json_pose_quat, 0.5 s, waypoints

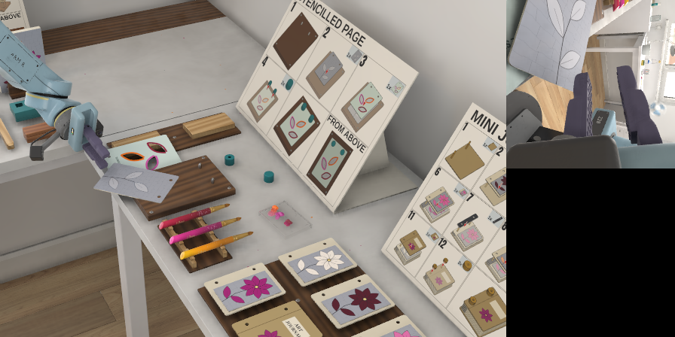R 484 167 50, 19 -92 -36, 6 -35 93, 22. Camera 87 -1064 935, 42 70 -58, 86 -50 2
{"arm": {"position": [0.484, 0.167, 0.050], "rotation": [0.565, 0.819, 0.079, 0.058], "gripper": 0.022}}

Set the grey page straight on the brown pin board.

{"arm": {"position": [0.462, 0.173, 0.018], "rotation": [0.565, 0.819, 0.081, 0.059]}}
